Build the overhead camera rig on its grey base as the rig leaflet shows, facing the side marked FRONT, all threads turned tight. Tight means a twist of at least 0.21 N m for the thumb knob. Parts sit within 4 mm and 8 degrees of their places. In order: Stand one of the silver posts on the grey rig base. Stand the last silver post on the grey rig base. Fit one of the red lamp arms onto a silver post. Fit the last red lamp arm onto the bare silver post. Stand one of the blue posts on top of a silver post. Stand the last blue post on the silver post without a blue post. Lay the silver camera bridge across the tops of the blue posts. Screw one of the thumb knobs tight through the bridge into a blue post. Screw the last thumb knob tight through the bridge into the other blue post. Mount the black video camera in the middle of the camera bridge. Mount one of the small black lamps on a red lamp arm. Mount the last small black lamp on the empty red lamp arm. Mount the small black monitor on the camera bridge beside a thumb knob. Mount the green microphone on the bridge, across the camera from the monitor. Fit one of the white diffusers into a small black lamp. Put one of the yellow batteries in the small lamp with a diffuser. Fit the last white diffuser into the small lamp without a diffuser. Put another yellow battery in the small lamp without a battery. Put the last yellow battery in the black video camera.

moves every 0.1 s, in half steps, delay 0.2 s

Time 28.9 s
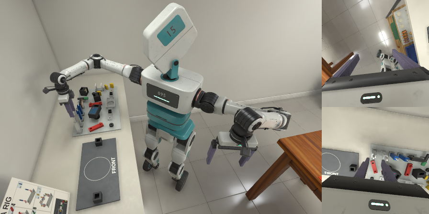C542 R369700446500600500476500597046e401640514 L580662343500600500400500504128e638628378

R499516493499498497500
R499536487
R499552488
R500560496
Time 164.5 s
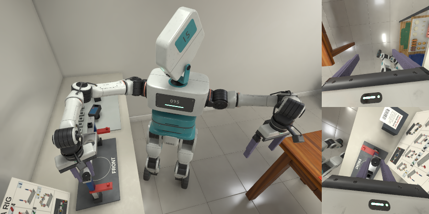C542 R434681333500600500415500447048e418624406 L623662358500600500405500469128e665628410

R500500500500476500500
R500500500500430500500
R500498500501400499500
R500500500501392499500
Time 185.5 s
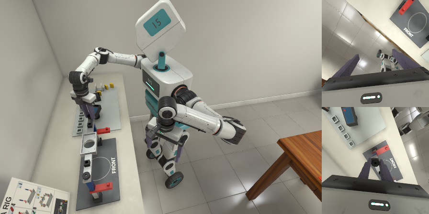C542 R411680420500600500587500451031e417619494 L515662353500600500412500548128e582628358

R500504500500616500500
R498504500500616500500
R500504500500614500500
R500504500500614500500
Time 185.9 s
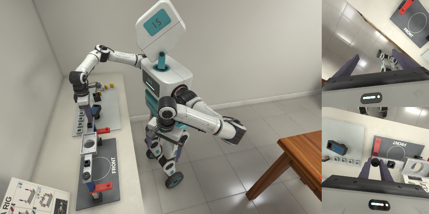C542 R411680420500600500518500402031e418616494 L515662353500600500412500548128e582628358

R500504500500616500517
R500504500500616500500
R500504500500606500500
R500504500500566500500
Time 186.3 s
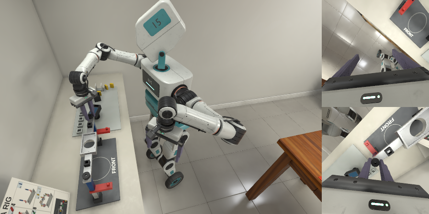C542 R411680420500600500436500423031e420613494 L515662353500600500412500548128e582628358

hold
R500498500500504500500
hold
hold
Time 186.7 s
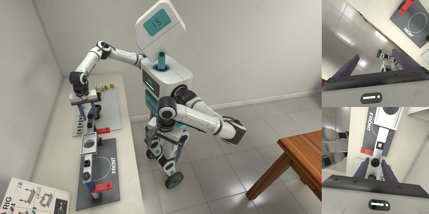C542 R411681420500600500407500464048e421611494 L515662353500600500412500548128e582628358

hold
R500500500500452500500
R500500500500404500500
R500500500500390500500
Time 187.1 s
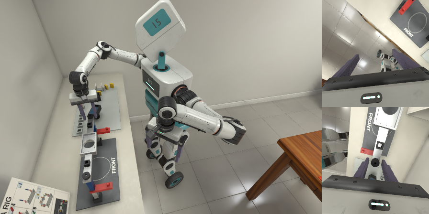C542 R411680420500600500408500460048e421611494 L515662353500600500412500548128e582628358

R500500500500388500500
R500500500500388500500e496510498
R500502500500388502500
R500500500500388502500
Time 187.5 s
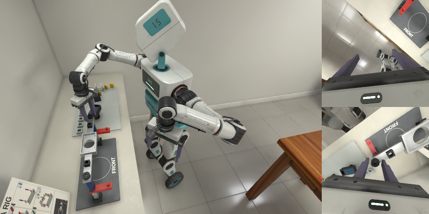C542 R411680420500600500469500405048e419614495 L515662353500600500412500548128e582628358

R498500500502390500500
R500500500500390500500
R502500500500388500500
R500500500500388500500
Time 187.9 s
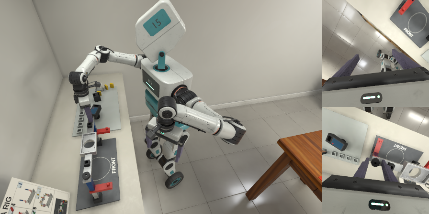C542 R410680420500600500551500414048e418617494 L515662353500600500412500548128e582628358

R500502500500390500500
R498500500500390500500
R500500500500388500500
R500500500500388500500
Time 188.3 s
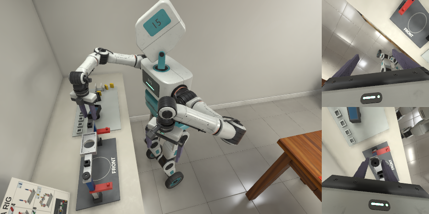C542 R411680420500600500598500483048e416620494 L515662353500600500412500548128e582628358

R500500500502390500500e500504498
R500500500502390500500
R500500500500388500500
R500502500500388500500
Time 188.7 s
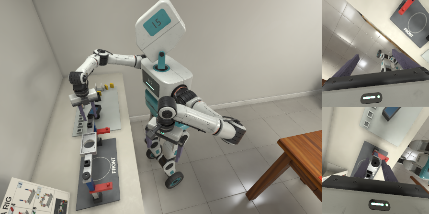C542 R410680420500600500578500563048e416623494 L515662353500600500412500548128e582628358

R500500500500388500500
R500500500500388500500
R500500500500390500500
R500500500502390500500
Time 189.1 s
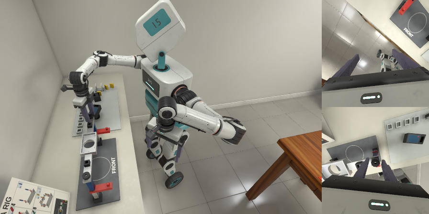C542 R411680420500600500503500600048e415625494 L515662353500600500412500548128e582628358

R500500500502388502500
R500500500500388500500
R500500500500398500500
R500500500500438500500
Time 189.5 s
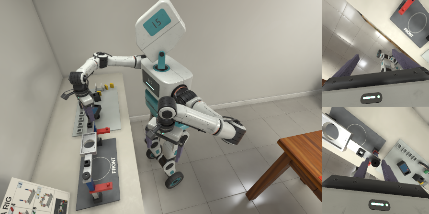C542 R411680420500600500426500567048e415627493 L515662353500600500412500548128e582628358

R500500500500478500500
hold
hold
R500500500500500500475
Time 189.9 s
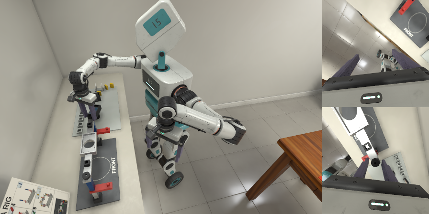C542 R410680420500600500406500534048e414628493 L515662353500600500412500548128e582628358

R502502500
hold
hold
hold
hold
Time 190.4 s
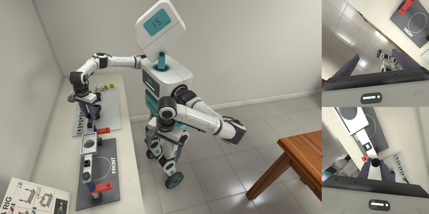C542 R411681420500600500406500534031e414628493 L515662353500600500412500548128e582628358

R500500500500508500500
R500500500500548500500
R500500500500590500490e502490500
R500500500500608500500
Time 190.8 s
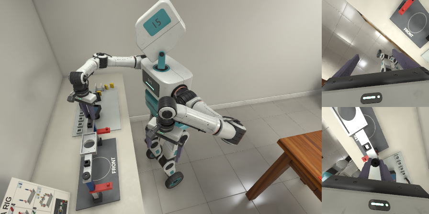C542 R411681420500600500409500541031e414628493 L515662353500600500412500548128e582628358

R500500500500612500500
R500500500500612500500
R500500500500610500500
R500500500500610500500e504486500
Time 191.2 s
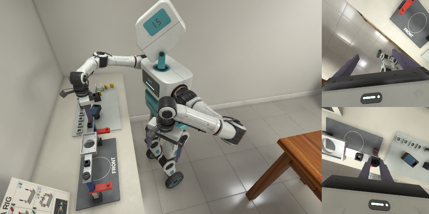C542 R411681420500600500468500595031e415626494 L515662353500600500412500548128e582628358

R500500500500612500500
R500500500500612500500
R500500500500612500500
R500500500500612500500
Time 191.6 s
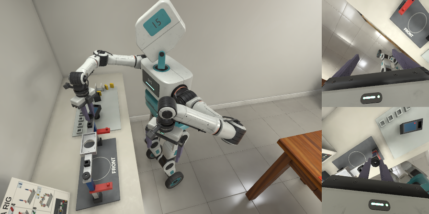C542 R411681420500600500551500586031e415624494 L515662353500600500412500548128e582628358

R500500500500612500500
R500500500500612500500
R500500500500612500500
R500500500500610500500e506484502
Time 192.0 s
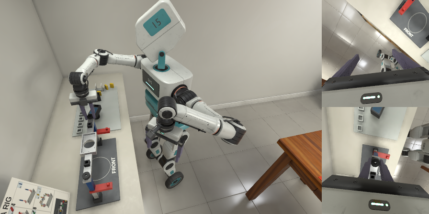C542 R411681420500600500598500518031e416622494 L515662353500600500412500548128e582628358

R500500500500610500500
R500500500500612500500
R500500500500612500500
R500500500500612500500
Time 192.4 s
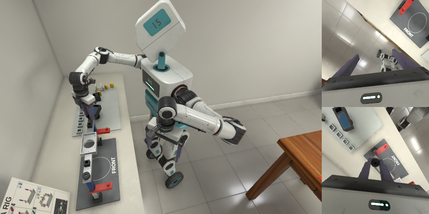C542 R411681420500600500578500438031e417619494 L515662353500600500412500548128e582628358

R500500500500612500500
R500500500500612500500
R500500500500610500500
R500500500500610500500e510480500
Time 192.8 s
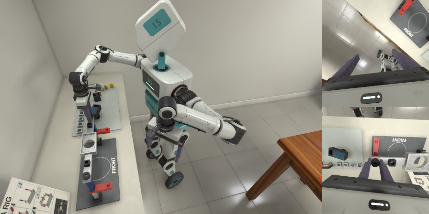C542 R411681420500600500504500400031e418617494 L515662353500600500412500548128e582628358

R500500500500612502517
R500500500500612502500
R500500500500604500500
R500500500500564500500
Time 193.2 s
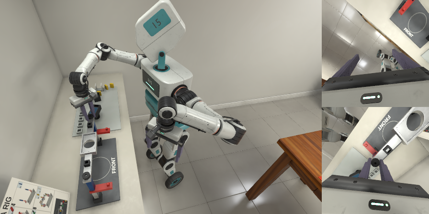C542 R411681420500600500427500432031e420613494 L515662353500600500412500548128e582628358

R500500500500522500500
hold
hold
hold
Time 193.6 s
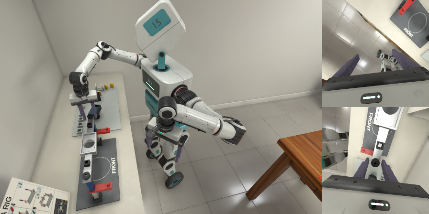C542 R411681420500600500406500465048e421611494 L515662353500600500412500548128e582628358

hold
R500500500500452500500
R500498500500404500500
R500498500500390500500
R500500500500390500500
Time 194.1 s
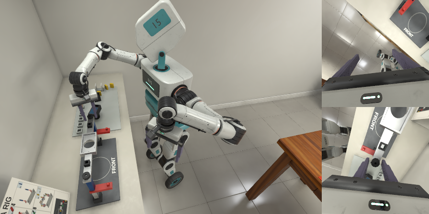C542 R411681420500600500418500442048e421612494 L515662353500600500412500548128e582628358

R500500500500388500500
R500502500500388500500
R500500500500390500500
R500500500500390500500
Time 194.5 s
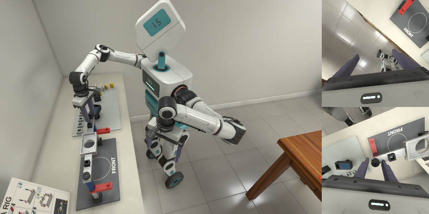C542 R411680420500600500490500401048e418616494 L515662353500600500412500548128e582628358

R500500500500388500500
R500502500500388500500e498506498
R500500500500388500500
R500498500500388500500
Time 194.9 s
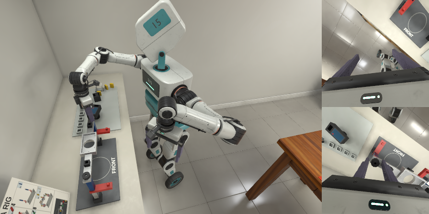C542 R411681420500600500568500427048e417619494 L515662353500600500412500548128e582628358

R500500500500390500500
R500502498500390500500
R500500500500388500500
R500500500500388500500
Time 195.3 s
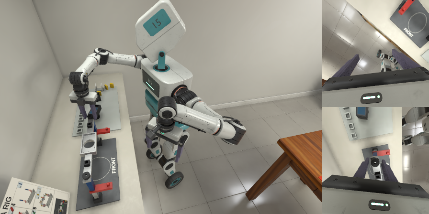C542 R411681420500600500600500504048e416621494 L515662353500600500412500548128e582628358

R498500500500390500500
R500500500502390500500
R500500500502390500500
R500500500500388500500
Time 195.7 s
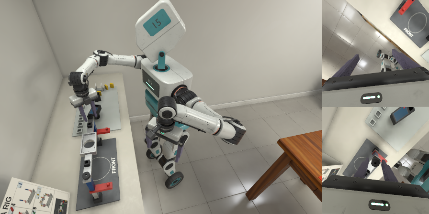C542 R410680420500600500563500578048e415624494 L515662353500600500412500548128e582628358

R500500500500388500500
R500500500500388500500
R500500500500390500500e498504498
R500502500502390500476
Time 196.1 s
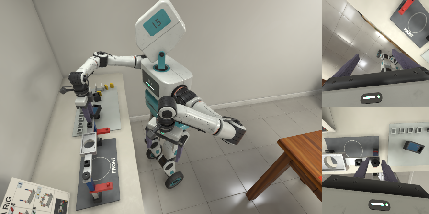C542 R411680420500600500482500598048e415626494 L515662353500600500412500548128e582628358

R500500500500388500500
R500500500500396500500
R500500500500436500500
hold
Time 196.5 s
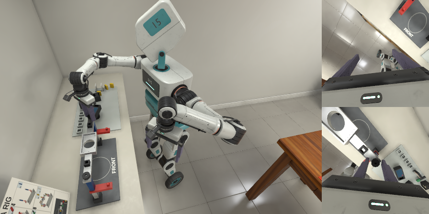C542 R411680420500600500414500552045e414627493 L515662353500600500412500548128e582628358

R500500500
hold
R500500500500500500500
R500500500500500500490
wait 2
R500500500500548500500
R500500500500594500500
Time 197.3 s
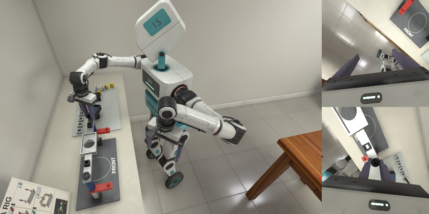C542 R411681420500600500406500535031e414628493 L515662353500600500412500548128e582628358

R500500500500610500500e502490502
R500500500500612500500
R500500500500612500500
R500500500500610500500
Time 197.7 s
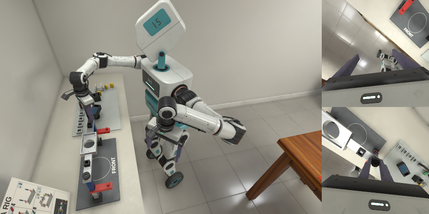C542 R411681420500600500440500580030e415627493 L515662353500600500412500548128e582628358

R500500500500610500500
R500500500500612500500e504486502
R500500500500612500500
R500500500500612500500
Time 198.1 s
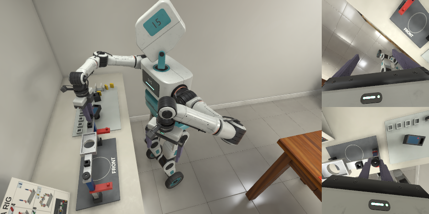C542 R411681420500600500521500598030e415625493 L515662353500600500412500548128e582628358

R500500500500610500500
R500500500500610500500
R500500500500612500500
R500500500500612500500
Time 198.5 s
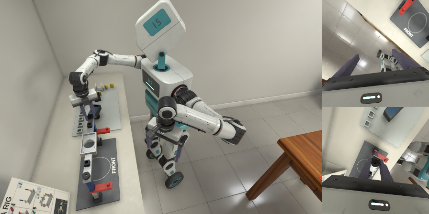C542 R411681420500600501587500548030e416623494 L515662353500600500412500548128e582628358

R500500500500612500500
R500500500500612500500
R500500500500610502500e506482502
R500500500500610502500
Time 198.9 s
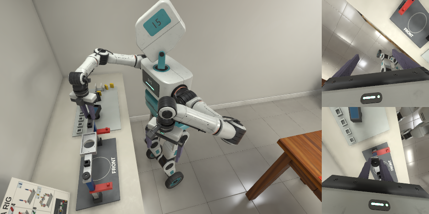C542 R411681420500600500594500465030e416621494 L515662353500600500412500548128e582628358

R500500500500612500500
R500500500500612500500
R500500500500612500500
R500500500500610500500
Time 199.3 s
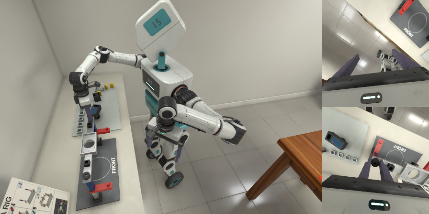C542 R411681420500600500535500407030e417618494 L515662353500600500412500548128e582628358

R500500500500610500500
R500500500500612500518e512478498
R500500500500612500500
R500500500500604500500
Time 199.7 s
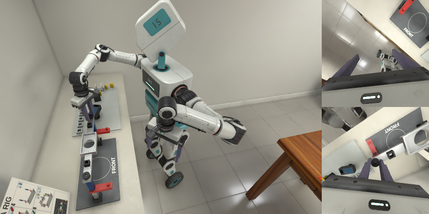C542 R411681420500600500453500412030e419615494 L515662353500600500412500548128e582628358

R500500500500564500500
hold
hold
hold
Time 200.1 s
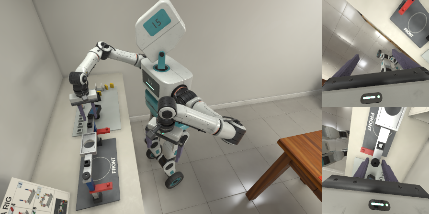C542 R411681420500600500407500463048e421611494 L515662353500600500412500548128e582628358

hold
hold
R500500500500454500500
R500498500500406500500
R498498500500390500500
